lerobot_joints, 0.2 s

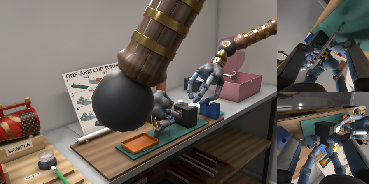R joints 75 62 -126 103 98 -39 -26, 506 -160 120, 4 71 -71, 74 46 50, 30, tips 0 -25 179, 25 0 179, 0 25 179, -25 0 179. L joints 71 34 -113 90 91 -52 -81, 512 -18 88, -2 -85 -53, 1 53 -85, 0, tips 0 30 179, 17 -1 177, 0 26 114, -17 2 180. Torso joints 564. Base. Camera -145 686 515, 74 -59 -32, -63 -77 -5
{"right_j1.pos": 74.5, "right_j2.pos": 62.2, "right_j3.pos": -126.2, "right_j4.pos": 103.1, "right_j5.pos": 98.3, "right_j6.pos": -39.0, "right_j7.pos": -25.8, "right_grip.pos": 16, "right_thumb_x.pos": 0.0, "right_thumb_y.pos": -25.1, "right_thumb_z.pos": 178.6, "right_index_x.pos": 25.2, "right_index_y.pos": 0.3, "right_index_z.pos": 178.9, "right_middle_x.pos": 0.3, "right_middle_y.pos": 24.9, "right_middle_z.pos": 178.8, "right_ring_x.pos": -24.9, "right_ring_y.pos": 0.2, "right_ring_z.pos": 179.1, "left_j1.pos": 71.2, "left_j2.pos": 34.1, "left_j3.pos": -113.4, "left_j4.pos": 90.5, "left_j5.pos": 91.1, "left_j6.pos": -51.8, "left_j7.pos": -80.6, "left_grip.pos": 0, "left_thumb_x.pos": 0.0, "left_thumb_y.pos": 30.1, "left_thumb_z.pos": 178.8, "left_index_x.pos": 17.4, "left_index_y.pos": -0.6, "left_index_z.pos": 177.4, "left_middle_x.pos": -0.2, "left_middle_y.pos": 25.8, "left_middle_z.pos": 113.6, "left_ring_x.pos": -17.2, "left_ring_y.pos": 1.6, "left_ring_z.pos": 179.5, "t1.pos": 563.9, "forward.pos": 0.0, "left.pos": 0.0, "turn_left.pos": 0.0}

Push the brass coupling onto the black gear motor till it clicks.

{"right_j1.pos": 74.5, "right_j2.pos": 62.2, "right_j3.pos": -126.2, "right_j4.pos": 103.1, "right_j5.pos": 98.3, "right_j6.pos": -39.0, "right_j7.pos": -25.8, "right_grip.pos": 15, "right_thumb_x.pos": 0.0, "right_thumb_y.pos": -25.0, "right_thumb_z.pos": 178.6, "right_index_x.pos": 25.1, "right_index_y.pos": 0.4, "right_index_z.pos": 178.9, "right_middle_x.pos": 0.4, "right_middle_y.pos": 24.7, "right_middle_z.pos": 178.8, "right_ring_x.pos": -25.5, "right_ring_y.pos": -0.6, "right_ring_z.pos": 179.1, "left_j1.pos": 71.1, "left_j2.pos": 34.0, "left_j3.pos": -113.3, "left_j4.pos": 90.4, "left_j5.pos": 91.1, "left_j6.pos": -51.8, "left_j7.pos": -80.5, "left_grip.pos": 0, "left_thumb_x.pos": 0.0, "left_thumb_y.pos": 30.0, "left_thumb_z.pos": 178.8, "left_index_x.pos": 13.2, "left_index_y.pos": -1.0, "left_index_z.pos": 175.3, "left_middle_x.pos": -0.2, "left_middle_y.pos": 25.9, "left_middle_z.pos": 113.4, "left_ring_x.pos": -12.8, "left_ring_y.pos": 1.0, "left_ring_z.pos": 177.3, "t1.pos": 564.0, "forward.pos": -0.1, "left.pos": 0.0, "turn_left.pos": 0.0}
